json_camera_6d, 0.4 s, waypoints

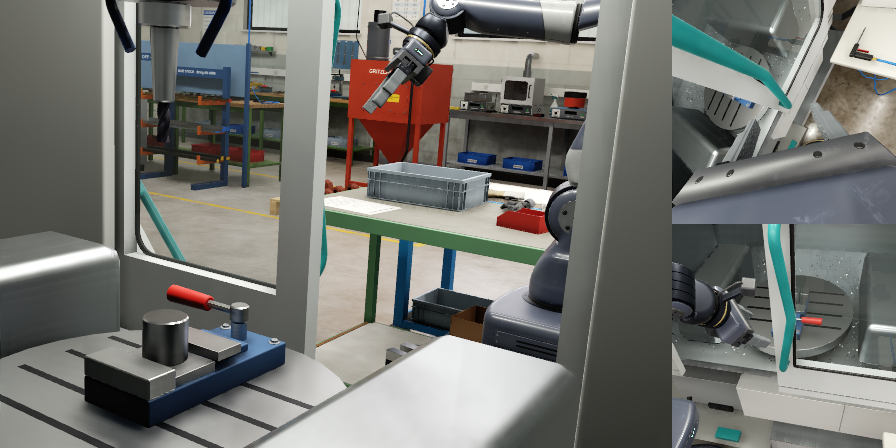R 72 -221 1404, -62 78 -9, -16 -1 99, 75. Camera 448, 6 -98 -20
{"arm": {"position": [0.072, -0.221, 1.404], "rotation": [-0.769, -0.626, -0.129, -0.155, -0.013, 0.988], "gripper": 0.075}}

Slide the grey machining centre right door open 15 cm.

{"arm": {"position": [0.020, -0.194, 1.394], "rotation": [-0.504, -0.788, -0.354, -0.477, -0.089, 0.875], "gripper": 0.075}}
